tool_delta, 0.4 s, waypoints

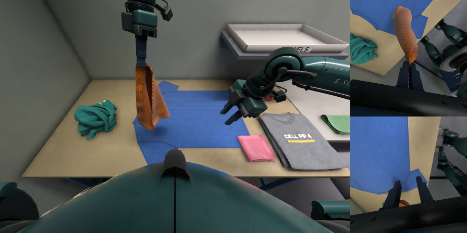R 183 341 286, -28 96 7, 17 12 -98, 34. L -103 186 369, -15 95 -27, 49 -17 -86, 4. Base. Head 0 50. Camera 1424, 0 77 64, 100 0 0

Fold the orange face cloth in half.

R492497511508486509500 L502503498494504477496 B500500500
